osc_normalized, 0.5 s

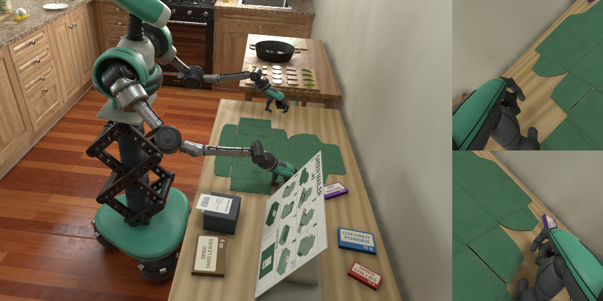R 696 -263 4, 17 5 -98, 95 25 18, 33, tips 15 14 108, 15 80 111, 6 44 74, -10 40 66, -22 39 60. L 662 219 66, 15 -4 -99, -96 23 -15, 33, tips 15 -14 109, 15 -80 111, 6 -44 74, -10 -40 66, -22 -39 60. Base. Camera 519 -1400 935, -5 82 -57, 99 10 5

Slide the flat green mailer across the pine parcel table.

[-0.001, -0.002, -0.011, 0.003, -0.007, 0.000, 0.29, 0.000, 0.000, 0.000, 0.000, 0.000, 0.000, 0.000, 0.000, 0.000, 0.000, 0.000, 0.000, 0.000, 0.000, 0.000, 0.185, -0.177, -0.370, 0.001, -0.022, -0.038, 0.30, 0.000, 0.000, 0.000, 0.000, 0.000, 0.000, 0.000, 0.000, 0.000, 0.000, 0.000, 0.000, 0.000, 0.000, 0.000, 0.000, 0.000, 0.000]
